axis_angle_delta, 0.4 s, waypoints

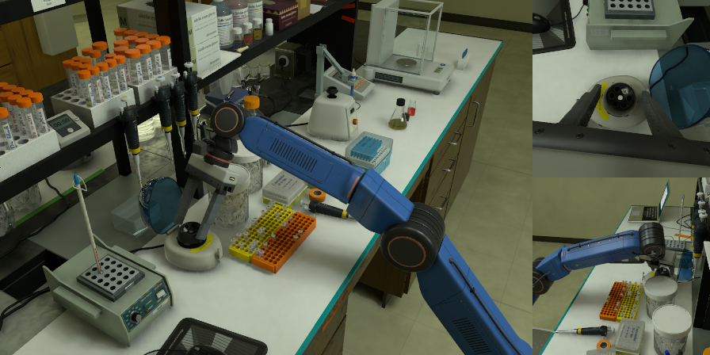R 1121 136 1001, 12 56 -82, 98 -22 -1, 76. Camera 454 866 1772, 44 -71 -55, -86 -52 -1

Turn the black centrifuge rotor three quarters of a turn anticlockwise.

position: 0.0 0.0 0.3; rotation: -0.02 0.00 -1.00 32.6
